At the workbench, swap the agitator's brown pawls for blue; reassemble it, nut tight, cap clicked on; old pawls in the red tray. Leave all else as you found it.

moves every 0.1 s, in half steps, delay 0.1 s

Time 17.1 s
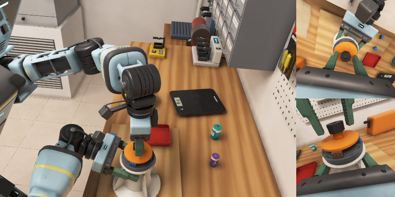C537 R503657372595525481480501402079e435642307 L500636373501600500493500600045e461603436

L500500500500500500460
L500500500500500500460
L500500500500500500460
L500500500500500500470
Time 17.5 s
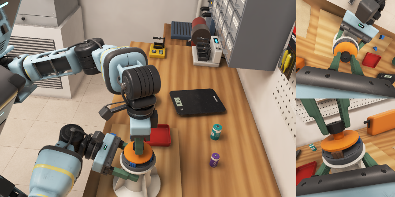C537 R503657372595525481480501402079e435642307 L500637373501600500493500600030e461603436

hold
hold
L500500500500458500500
L500500500500414500500
L500500500500394500500
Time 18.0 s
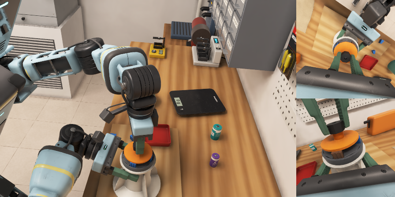C537 R503657372595525481480501402079e435642307 L500637373501600500472500596029e461603436

L500500500500390500500
L500500500500390500500e494486501
L500500500500390500500
L500500500500390498500
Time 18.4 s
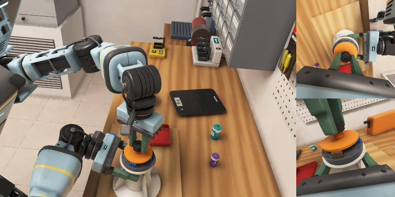C537 R503657372595525481480501402079e435642307 L500637373500600500416500554029e460601436

L500500502500390498500
L500500502500388498500
L500500500500388498500
L500500500500390498500
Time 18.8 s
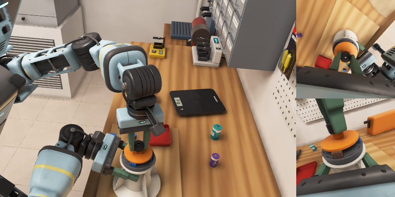C537 R503657372595525481480501402079e435642307 L500636373500600500407500463029e459599436

L500500500502390498500
L500500502502388498500e492482499
L500500502502388498500
L500500502502390498500
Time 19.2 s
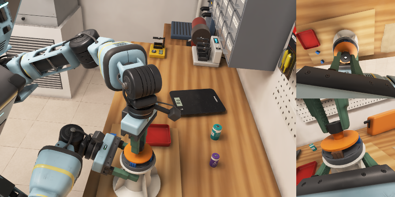C537 R503657372595525481480501402079e435642307 L500636373500600500465500406029e458597436

L500500500502390498500
L500500500502388500500
L500500500502388500500
L500500500502390500500
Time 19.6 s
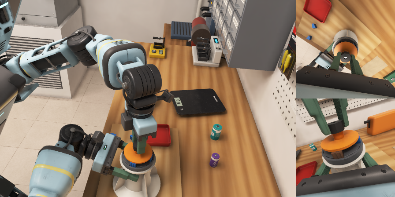C537 R503657372595525481480501402079e435642307 L500636373500600499547499411029e457595436

L500500502502390500500e489480494
L500500502502388500500
L500500502502390500500
L500500502502400500500
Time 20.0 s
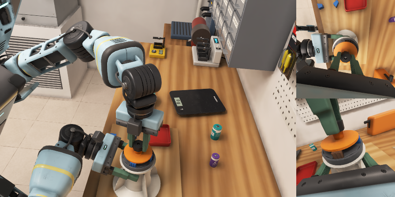C537 R503657372595525481480501402079e435643307 L500636373501600499597499475029e455591436

L502500502502416500511
L502500502502452500500
L500500500502484500500
hold
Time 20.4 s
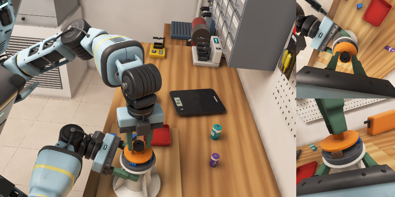C537 R503657372595526481480501402079e435643307 L500636374501600500597499524040e454589435

L500500500500506500500
L500500502500538502500
L500500500500574502500
L500500498500598500500
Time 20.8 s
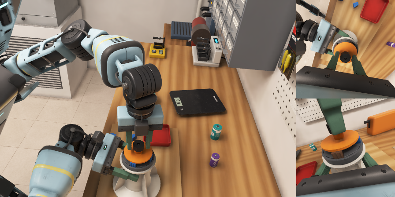C537 R503657372595526481480501402079e435643307 L500636374500600500600500505040e454589435

L500500500500608500500
L500500500500610500500
L502500500500610500500
L500500500500610500500e506508501
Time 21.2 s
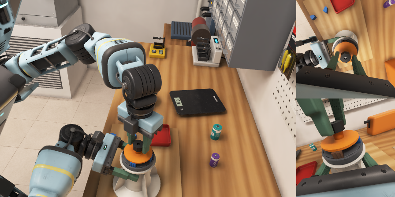C537 R503657372595526481480501402079e435643307 L500636373501600500573500432040e456593436

L500500500500610500500
L500500500500612500500
L500502500500612502500
L500500500500610500500
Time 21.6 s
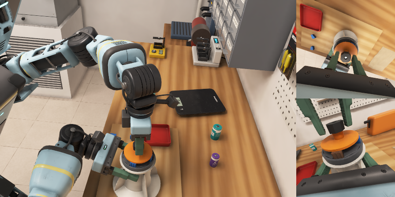C537 R503657372595526481480501402079e435642307 L500636374500600500498500400040e457595436

L500500498500610500500
L500500498500610500500
L500500498500610500500e502504500
L500500500500610500500
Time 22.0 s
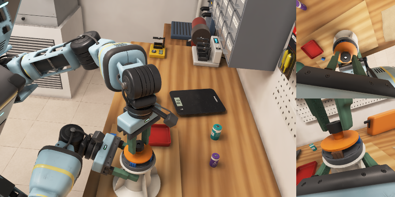C537 R503657372595526481480501402079e435642307 L500636373500600500424500435040e459598436

L500500500500612500500
L500502500500612500500
L500500500502610500500
L500500500502610500500
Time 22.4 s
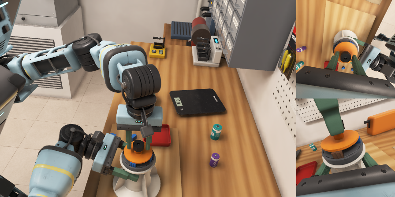C537 R503657372595526481480501402079e435642307 L500636374501600500401501513040e460600437

L500500500500610502500
L500500500500610502500
L500500500500612500500
L500500498500612500500e500502500
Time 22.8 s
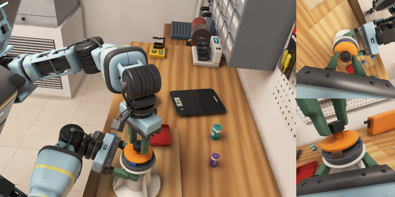C537 R503657372595526481480501402079e435642307 L500636374501600500443500582040e460602436

L500500500500610500500
L500500500500610500500
L500500500502606502500
L500500500502586500500
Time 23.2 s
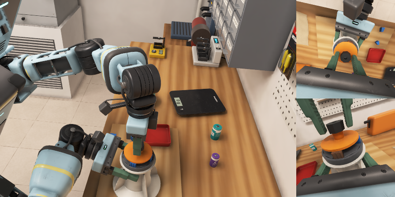C537 R503657372595526481480501402079e435642307 L500636374501600500522500597040e461604436

L500500498500562500500
L500500500500534500500
L500500500
hold
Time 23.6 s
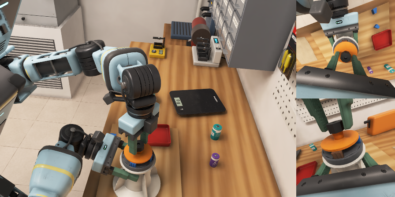C537 R503657372595526481480501402079e435642307 L500636373501600500558499581040e461605436

L500500500500500500460
hold
hold
hold
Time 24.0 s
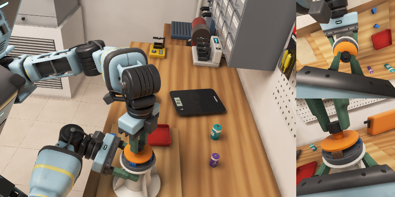C537 R503657372595526481480501402079e435642307 L500636374501600500558499581029e461605436

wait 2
L500500500500460500500
L500500500500420500500
L500500500500402500500
L500500500500394500500e496488501
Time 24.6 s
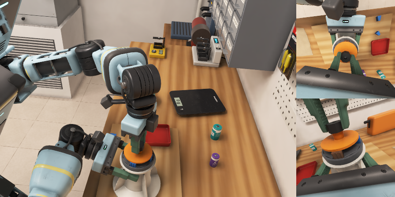C537 R503657372595526481480501402079e435642307 L500636374501600500532499595029e461604436

L500500500500390500500
L500500500500390498500
L500500500500388498500
L500500500500388498500
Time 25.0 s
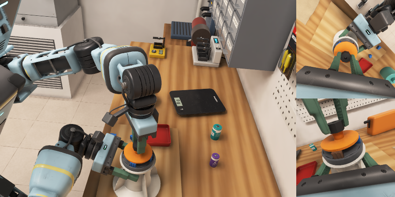C537 R503657372595526481480501402079e435642307 L500636374500600500453500588029e460602436

L500500500500390498500
L500500500500390498500
L500500500500388498500e496486501
L502500500500388498500
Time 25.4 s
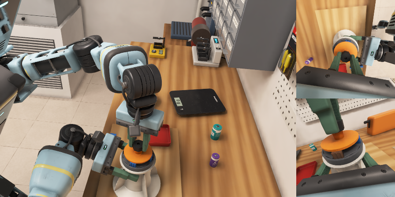C537 R503657372595526481480501402079e435642307 L500636374500600500403500524029e460601436

L502500500500390498500
L502500500502390498500
L502500500502388498500
L502500500502388498500e492484499
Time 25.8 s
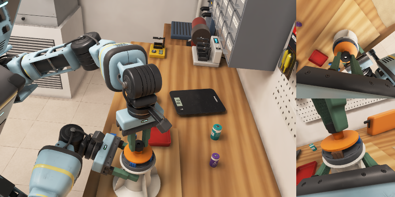C537 R503657372595526481480501402079e435642307 L500636373500600500417500444029e459599436

L500500500502390498500
L502500500502390498500
L502500502502388498500
L502500502502388498500
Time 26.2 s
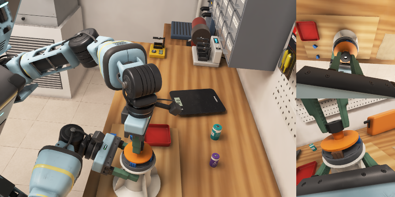C537 R503657372595526481480501402079e435642307 L500636373500600499486499401029e458596436

L502500502502390500500
L500500502502390500500
L500500502502388500500e489478494
L500500502502388500500
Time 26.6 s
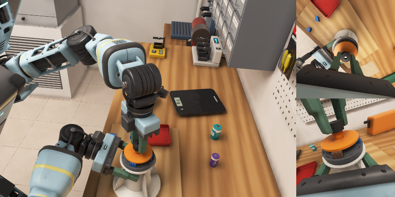C537 R503657372595526481480501402079e435642307 L500636373500600499564499423029e457594436

L500500502502390500500
L500500502502394500500
L500500502502412500500
L500500502502438502511
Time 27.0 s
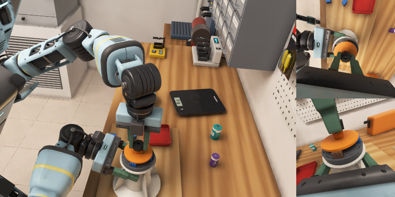C537 R503657372595526481480501402079e435642307 L500636373501600499600499495029e455590435

L500502502502468502500
hold
L500500500500498500500
L500498500500506500500
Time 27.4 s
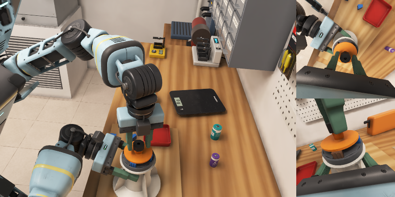C537 R503657372595526481480501402079e435642307 L500636374500600500597500524040e454589435

L500498500500540500500
L500500500500574500500
L500502500500596500500
L500500498500606500500
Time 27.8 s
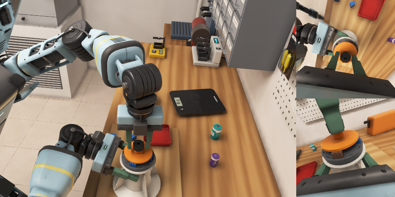C537 R503657372595526481480501402079e435642307 L500636374500600500600500496040e455590435

L500500498500610500500
L500500500500612500500
L500502500500612502500
L500500500500610500500e506508499
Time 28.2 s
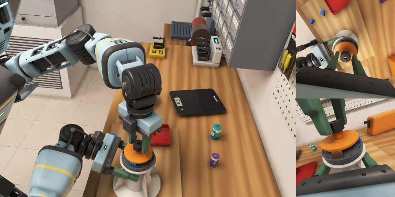C537 R503657372595526481480501402079e435642307 L500636373501600500565500424040e457594436

L500500500500610500500
L500498502500610500500
L500500500500610500500
L500500500500612500500
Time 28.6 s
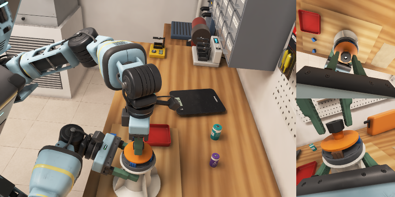C537 R503657372595526481480501402079e435642307 L500636374500600500488500401040e458596436

L500500500500612500500
L500500498500610500500
L500500498500610500500e502504498
L500500500502612502500
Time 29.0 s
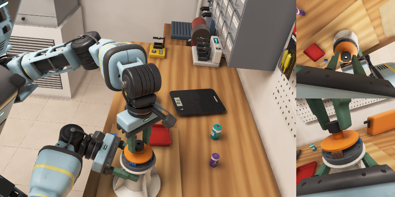C537 R503657372595526481480501402079e435642307 L500636374501600500418501443040e459599436

L500500500500612500500
L500502500500610500500
L500500500500610500500
L500500498500610502500
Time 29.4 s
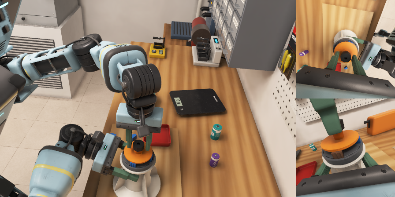C537 R503657372595526481480501402079e435642307 L500636374501600500403501523040e460601436

L500500500500610502500
L500500500500610500500
L500500500500612500500
L500500500500612500500e500498500
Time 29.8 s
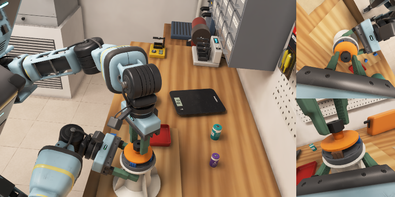C537 R503657372595526481480501402079e435642307 L500636373500600500452500587040e461603436

L500500500500610500500
L500498500500606500500
L500502500502586500500
L500500500500562500500
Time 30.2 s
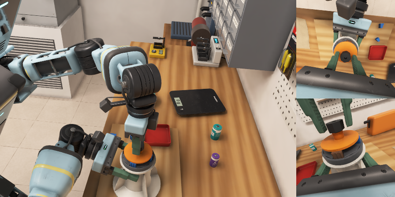C537 R503657372595526481480501402079e435642307 L500636373500600500532500595040e461604436

L500500500500534500500
hold
hold
L500500500500500500460
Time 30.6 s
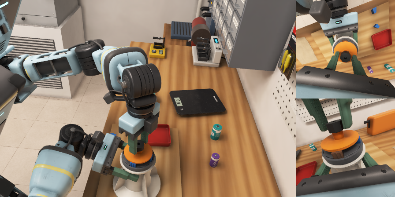C537 R503657372595526481480501402079e435642307 L500636374501600500558500581040e461604436

hold
hold
L500500500
hold
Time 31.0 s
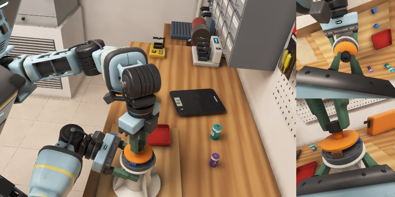C537 R503657372595526481480501402079e435642307 L500636373501600500558500581029e461604436

hold
L500500500500460500500
L500500500500420500500
L500500500500402500500
L500500500500394500500
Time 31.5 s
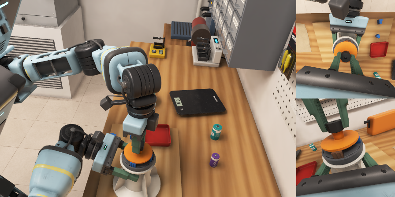C537 R503657372595526481480501402079e435642307 L500636373500600500523500597029e461604436

L500500500500390500500
L500500500500390500500
L500500500500390498500e496488503
L500500500500388498500
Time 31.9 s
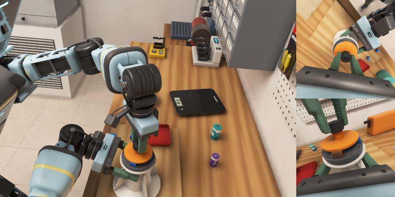C537 R503657372595526481480501402079e435642307 L500636374500600500444500583029e461603436

L500500500500388500500
L500500500500388498500
L500500500500390498500
L500500500500390498500
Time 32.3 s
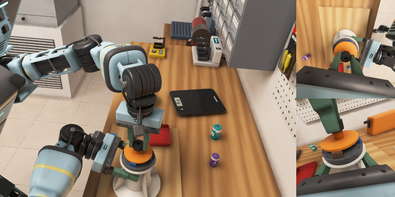C537 R503657372595526481480501402079e435642307 L500636374500600500401500514029e460601436

L500500500500388498500e494482501
L502500500502388498500
L502500500502390498500
L502500500502390498500
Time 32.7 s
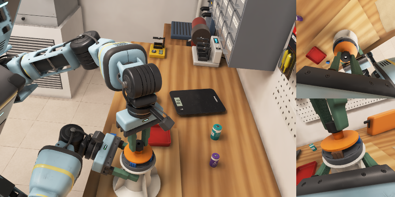C537 R503657372595526481480501402079e435642307 L500636373500600500423500436029e459598436

L502500500502388498500
L502500500502388498500
L502500500502390498500
L502500502502390498500
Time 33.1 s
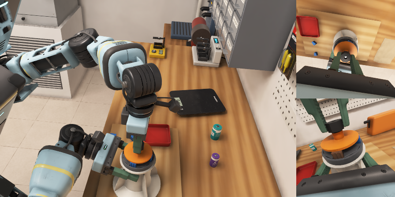C537 R503657372595526481480501402079e435642307 L500636373500600499497499400029e458596436

L502500502502388500500e491484495
L502500502502388500500
L502500502502390500500
L502500502502390500500
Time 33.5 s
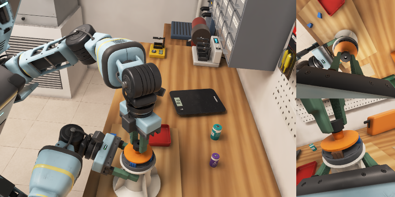C537 R503657372595526481480501402079e435642307 L500636373500600499564499424029e456593436

L500500502502388500500
L500500502502392500500
L500500502502414500500
L500500502502438500511
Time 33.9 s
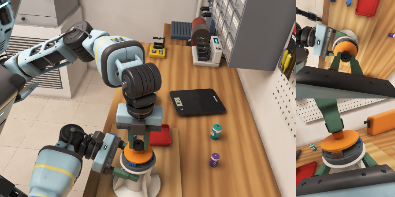C537 R503657372595526481480501402079e435642307 L500636373501600499600499503029e455591435

L500500502502466500500
hold
L500500500
L500500500500508500500e497494496
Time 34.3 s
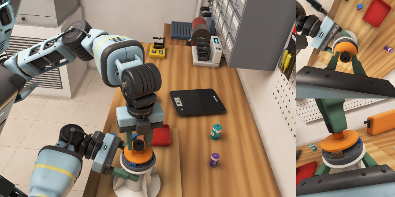C537 R503657372595526481480501402079e435642307 L500636373501600500597499525040e454590435

L500500500500538502500
L500500500500574502500
L500502500500596500500
L500500500500606500500
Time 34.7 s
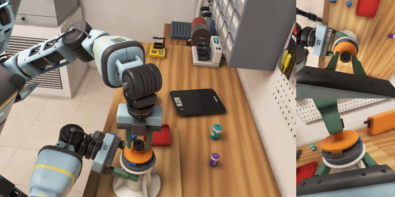C537 R503657372595526481480501402079e435642307 L500636373500600500599500487040e455590435

L500500500500610500500
L500500500500612500500
L500500500500612500500
L500500500500610502500
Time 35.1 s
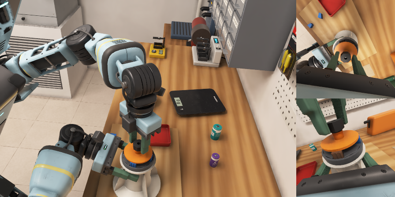C537 R503657372595526481480501402079e435642307 L500636373501600500557500418040e456594436

L500500500500610502500
L500500500500612500500e504506499
L500500500500610500500
L500500500500610500500
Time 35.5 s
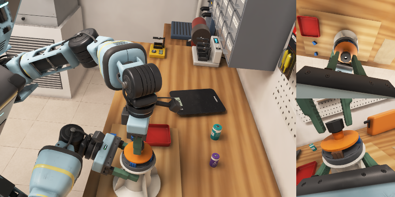C537 R503657372595526481480501402079e435642307 L500636374500600500487500401040e458596436

L500500500500610500500
L500500500500612500500
L500500498500612500500
L500500500500610502500
